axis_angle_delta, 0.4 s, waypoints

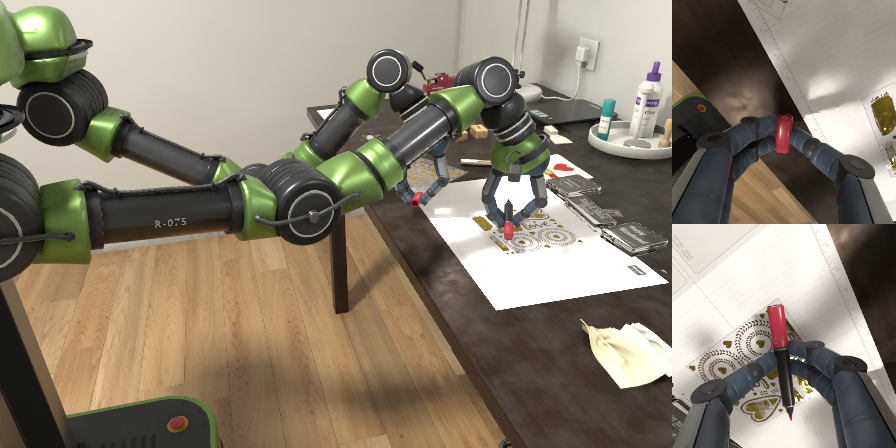R 809 -79 805, -4 3 -100, -87 50 5, 9, tips 0 -14 144, 12 11 147, -12 12 147. L 692 48 805, -8 -5 -100, 80 -60 -3, 9, tips 0 13 144, 12 -13 147, -12 -13 146. Camera 354 -815 1252, 18 86 -48, 97 -22 -4

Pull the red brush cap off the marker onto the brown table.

right position: 1.8 0.8 -2.6; rotation: 0.03 -0.65 0.76 1.0; gripper: 0.0; thumb: 0.0 2.4 -1.2; index: 0.0 -2.1 -1.0; middle: 0.0 -2.0 -0.9
left position: -2.2 1.3 -2.6; rotation: 0.24 0.97 -0.09 0.7; gripper: 0.0; thumb: 0.0 -2.2 -1.1; index: 0.0 1.9 -0.9; middle: 0.0 2.0 -0.9
